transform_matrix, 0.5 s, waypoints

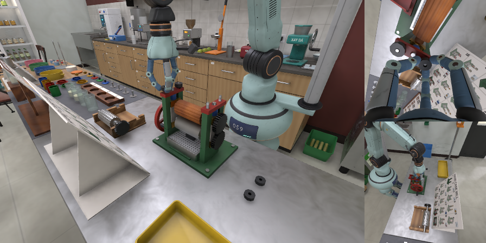R 403 -133 231, -1 1 -100, 100 3 -1, 22, tips 0 -19 147, 17 9 146, -16 11 147. Base. Camera 751 278 424, -61 -59 -52, -69 72 -1
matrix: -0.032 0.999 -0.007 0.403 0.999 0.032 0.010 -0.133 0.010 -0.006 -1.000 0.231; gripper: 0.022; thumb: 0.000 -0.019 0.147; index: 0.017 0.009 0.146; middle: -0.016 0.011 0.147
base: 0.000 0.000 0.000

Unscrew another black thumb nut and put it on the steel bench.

matrix: -0.940 0.340 -0.009 0.403 0.340 0.940 0.008 -0.134 0.011 0.005 -1.000 0.232; gripper: 0.007; thumb: 0.000 -0.008 0.142; index: 0.003 0.003 0.139; middle: -0.003 0.002 0.140
